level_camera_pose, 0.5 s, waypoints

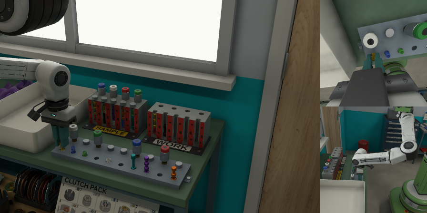R -299 590 948, 0 100 0, 93 0 -37, 12. Base. Camera 1434, 1 44 90, 100 -2 0
R425648487500600500593500463012 B500500500

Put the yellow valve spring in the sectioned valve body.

R429632488500600500593500463010
